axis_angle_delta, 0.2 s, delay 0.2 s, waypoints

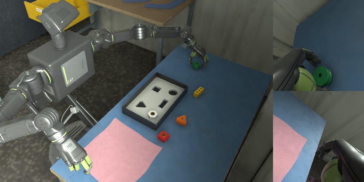R 490 -367 141, 0 -1 -100, 100 -5 0, 57, tips 15 11 124, 24 82 125, 6 83 125, -10 40 66, -22 39 59. L 534 591 28, 0 1 -100, -97 -26 0, 62, tips 15 -8 125, 24 -86 125, 6 -85 125, -10 -40 66, -21 -39 60. Base. Camera 945 -641 983, -42 59 -69, 82 58 0

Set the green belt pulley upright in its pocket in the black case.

right position: 0.0 0.0 0.0; gripper: 5.7; thumb: 0.0 -0.1 0.0; index: 0.0 0.1 0.0; ring: 0.0 0.0 0.0; little: 0.0 0.0 0.0
left position: 0.0 0.0 -0.1; rotation: -0.47 0.23 -0.85 0.2; gripper: 3.8; thumb: 0.0 -1.1 0.0; index: 0.0 1.0 0.0; middle: 0.0 1.0 0.0; ring: 0.0 0.0 -0.1; little: 0.0 0.0 -0.1
base: 0.0 0.1 0.0
